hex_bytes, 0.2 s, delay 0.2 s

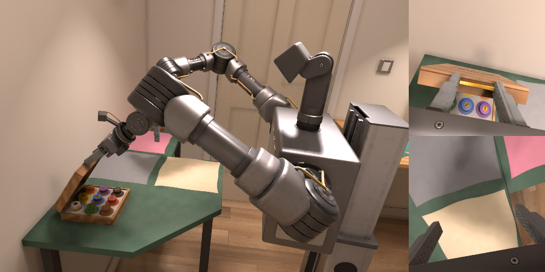R -148 491 1127, 0 100 0, 20 0 98, 110. L -322 445 806, -76 65 6, 8 0 100, 50. Base. Camera 642, 3 40 92, 100 -7 0

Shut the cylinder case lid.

8008008008008008000006E07FC7BF7FE8207FF92E800800800
